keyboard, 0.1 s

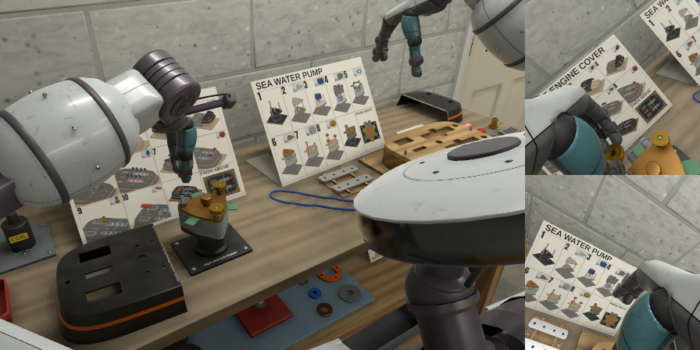R 319 288 1009, 0 100 0, -39 0 92, 119, tips 21 -12 152, 30 128 154, 6 128 154. L -168 426 747, -1 100 4, 29 4 -96, 20, tips 22 -36 153, 34 -78 154, 9 -76 154. Camera 632, -1 51 86, 100 2 0

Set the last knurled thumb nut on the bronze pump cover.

L> a6 f8 s3 e1 x15
